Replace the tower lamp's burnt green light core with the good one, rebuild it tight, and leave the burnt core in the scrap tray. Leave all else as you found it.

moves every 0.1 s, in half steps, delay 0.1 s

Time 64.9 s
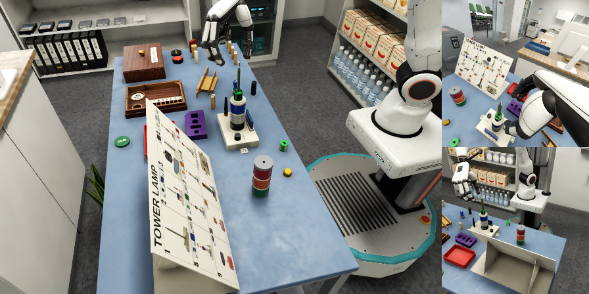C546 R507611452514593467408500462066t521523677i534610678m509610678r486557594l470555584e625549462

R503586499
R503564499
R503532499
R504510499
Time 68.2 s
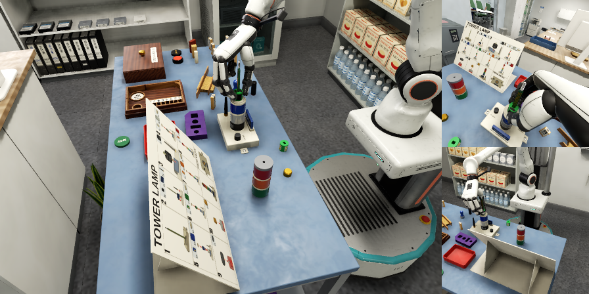C546 R511634443513594468408500462020t521545677i534586678m509587678r486557591l470556582e628548459

R501478498r500500496l501501496
R500456500502500501500r500500496
R500430500r500501496l501501497
R500414500r500501496l500501497
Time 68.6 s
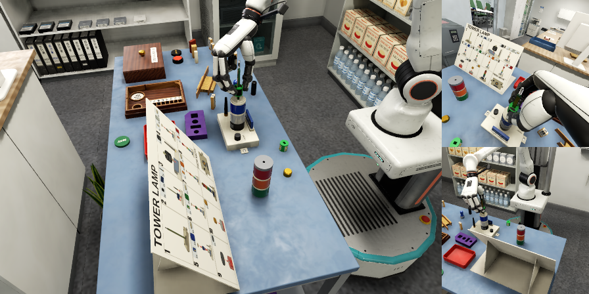C546 R511628443513594469407500462020t521545677i534586678m509587678r486557587l470557578e629548459

R500404500
R500402500r499501496l500501497
R500402500
R497406501m499495498r500501497l500501497
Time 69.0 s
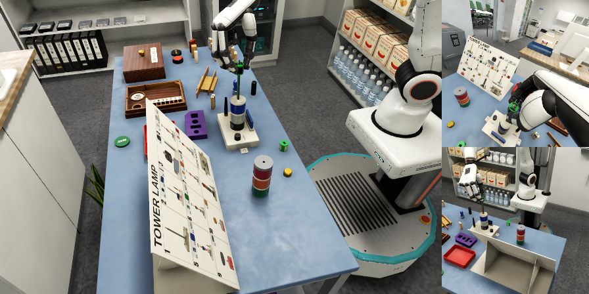C546 R511608443513594469407500462020t521545677i534586678m509587678r486558583l470558575e632547458

R482416504498504499500r500502498
R463434508498506499500
R444486514500506500500
R429538515500508500500r499502499
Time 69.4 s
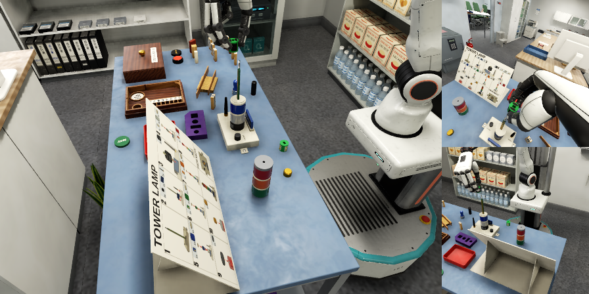C546 R503593445512594469406500465020t521545677i534586678m509587678r486560580l469559572e625549460

R421564514498510499500
R422566514499508502500
R424566511499508504500
R424566504499510504500
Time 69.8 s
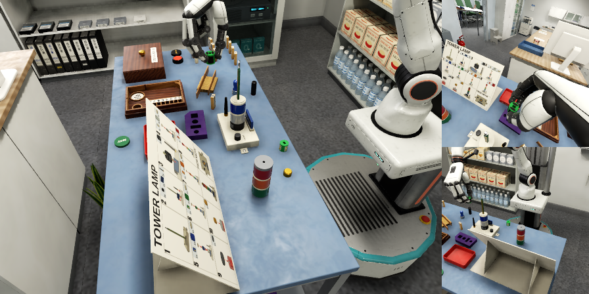C546 R486607448511594468404501471020t521545677i534586678m509587678r485561580l469559572e610557462

R423568495501510503500
R426566488501510503500
R427566480499510504500
R427566473499510504500
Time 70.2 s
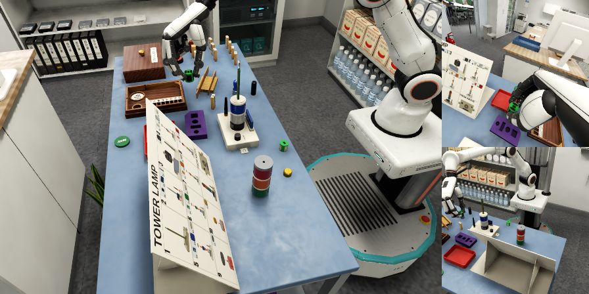C546 R471620446509594467403501476020t521545677i534586678m509587678r485561580l469559572e599564463

R429564466501510504500
R431564462501510504500
R433566461501510504500
R437570462501510503500
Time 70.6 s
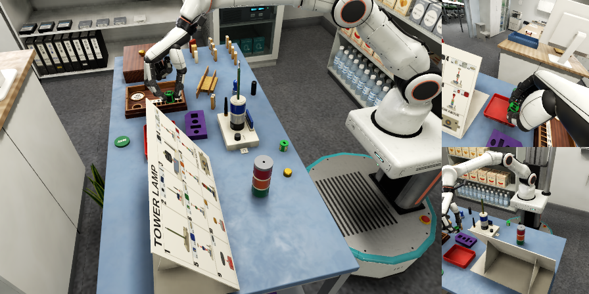C546 R455634439507594466402501483019t521545676i534586678m508587678r485561580l469559572e587577461

R450578469501508503500
R463588478499508504500
R481594487
R496594494499504504500
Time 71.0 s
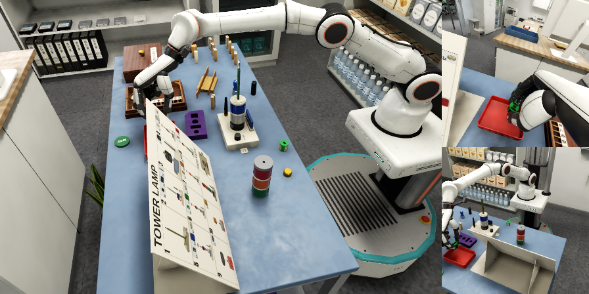C546 R445653433505594466401501488019t521546676i534586678m508587678r485561580l469559572e578590458

R500572500
R502552501
R502536501
R502526501
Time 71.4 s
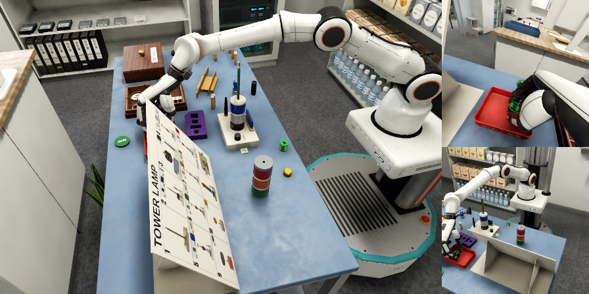C546 R445668433504594466401500489019t521545676i534586678m508587678r485561580l469559572e576592458

R502512501
hold
Rt500510497i499494498
hold
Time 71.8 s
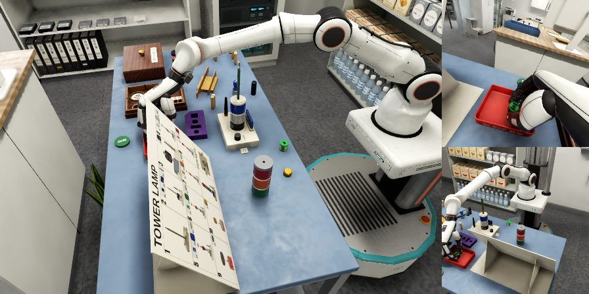C546 R444669433503594466401499489019t522545676i534586678m508586677r485561580l469559572e576592458

Rt500508498i499496499m500497499
Rt500503500i500499500m500499500
Rt500499500i500501500m500501500
Rt500499500i500502500m500502500
Rt500499500i500502500m500503501
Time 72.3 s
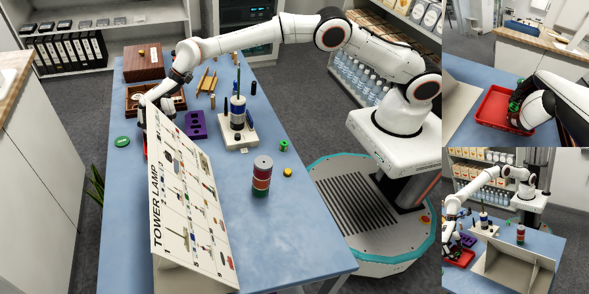C546 R444669433503594466401499489021t522543677i534587678m508586677r485561580l469559572e576592458

R502502501t500499500i500503500m500504501
R503496499t500495500i500506500m500508501r500499502l500499502
R504470499t500494500i500506500m500510501r500500505
R511438498t500497500m500509501r500499506l501497507
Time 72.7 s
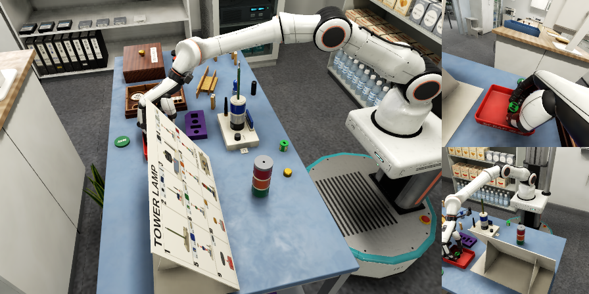C546 R445669433504594466401500489030t522540677i534592678m508591678r485560581l469559573e577592458

R539418491500498500500m500502500r501495506l501499504
R566420482500496500500r500496506l502497505
R580426478503494499500i499500500r500499506l501498504
R585432478501492498500m500499500r500501505l501498504
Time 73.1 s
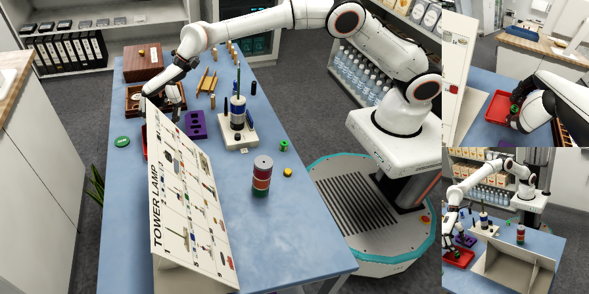C546 R452655431503594466401499488035t522538677i534594678m508596678r486556588l469556579e584579457

R585432478501492498500r500500503
R585432478r500500502l500501502
R585430478501494496500
R586432480499492496500l500501502
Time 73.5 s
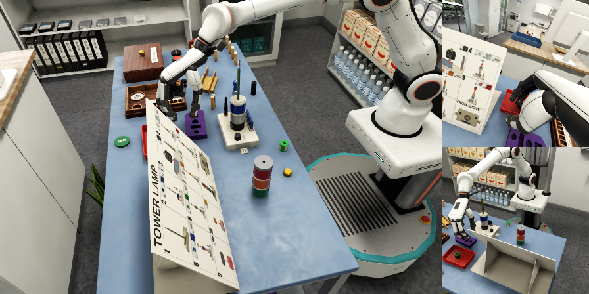C546 R473638426504594467401498485035t522538677i533594678m508595678r486557593l470555583e606559454

R586430487499492496500
R584432490499492496500
R585430495501492498500
R585430499501492498500
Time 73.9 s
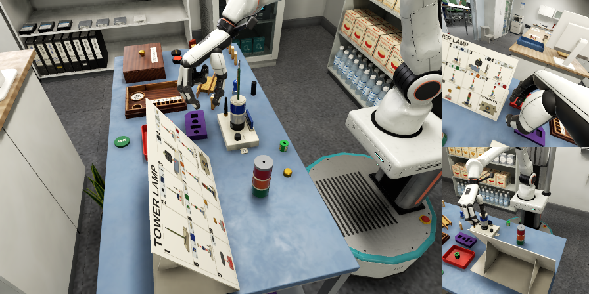C546 R489625423505594467402499481035t522538677i533594678m508595678r486557594l469555585e619552454

R588428504499492496500
R585432507499492496500
R583432511501492496500
R586430516501492496500
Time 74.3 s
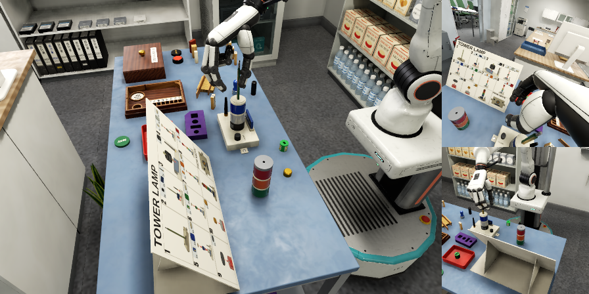C546 R510609423507594467403498476035t522538677i533594678m508595678r486557594l469555585e641545454

R587430519499492496500
R586432521
R586434521501494496500
R586444521501492496500
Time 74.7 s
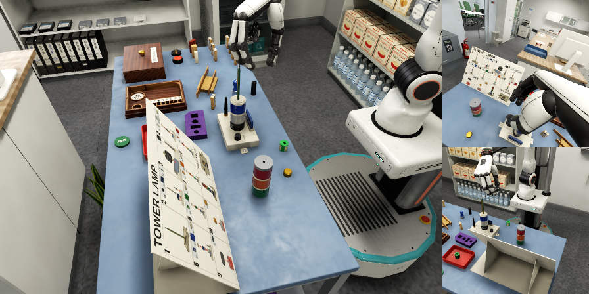C546 R529594427508594467404498472035t522538677i533594678m508595678r486557594l469555585e658544453

R580486519499490496500
R569536516499490496500
R539578510
R516598504501496496500
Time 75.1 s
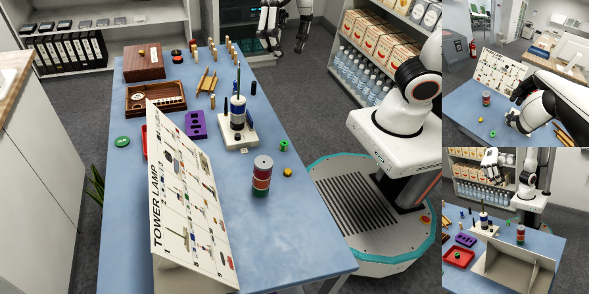C546 R544593430510594468405498467035t522538677i533594678m508595678r486557594l469555585e668545452

R504610501501496498500
R500608500
R500610500500498500500
R502608501
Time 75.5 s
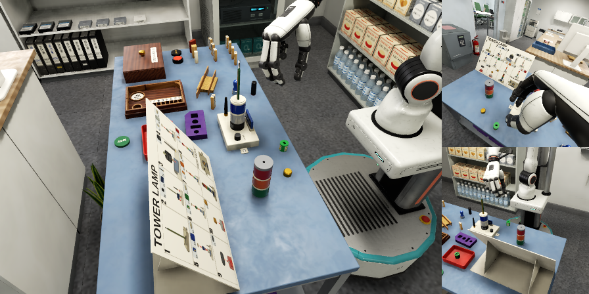C546 R545616431512594468406500465035t522538677i533594678m508595678r486557594l469555585e668545451

R502608501500498500500
R502610501
R502608501502498501500
R502606501
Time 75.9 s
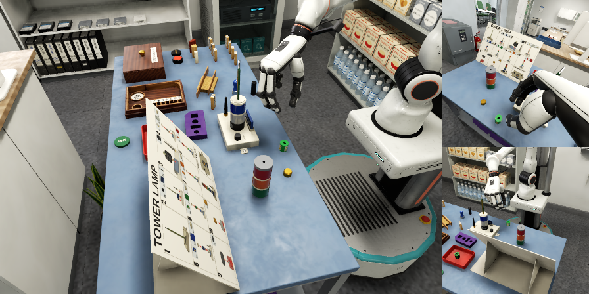C546 R545643431513594468407500463035t522538677i533594678m508595678r486557594l469555585e658544453

R500588500499500502500
R499566502499500502500
R501534503
R502510501
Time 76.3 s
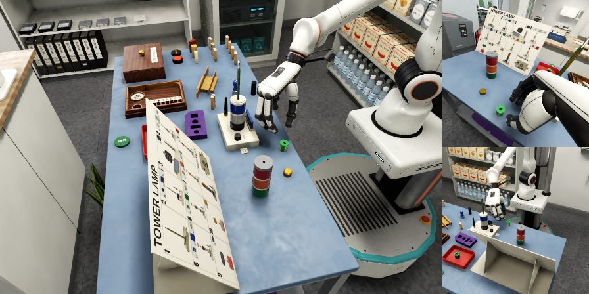C546 R545661431514594468407501462035t522538677i533594678m508595678r486557594l469555585e649544454

hold
hold
hold
R500498500
hold
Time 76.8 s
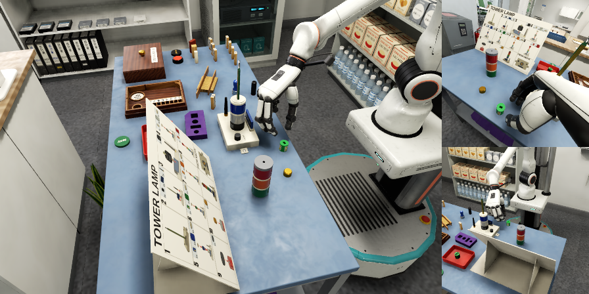C546 R545661431513594468407500463035t522538677i533594678m508595678r486557594l469555585e649544454

R498498499
hold
hold
hold
R507514486t500496500i500505500m500504500
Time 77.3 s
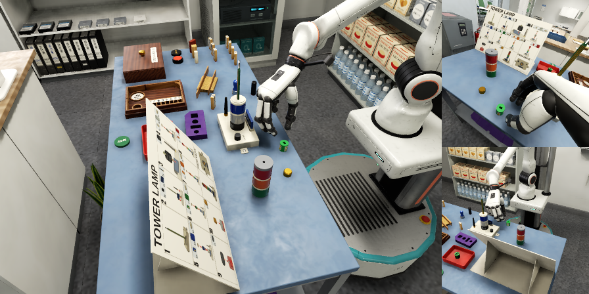C546 R545661431513594468407500463035t522538677i533594678m508595678r486557594l469555585e649544454

R513528471
R514534469
R512530472
R510528478499500502500t500499500
